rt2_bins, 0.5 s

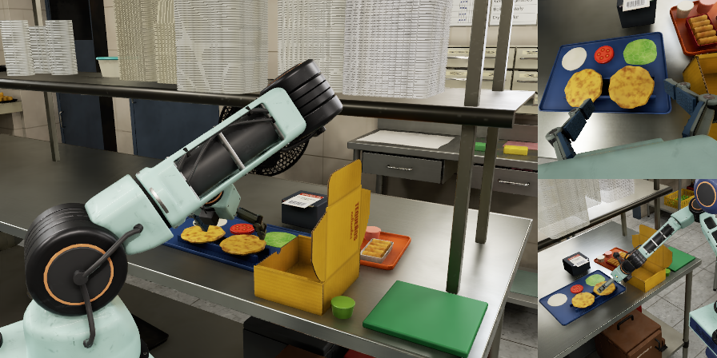R 528 351 78, 59 33 -74, 47 -88 -1, 138. Base. Camera -155 -561 532, 63 72 -27, 75 -66 -1

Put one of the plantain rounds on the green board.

0 132 126 130 129 126 126 0 128 128 128
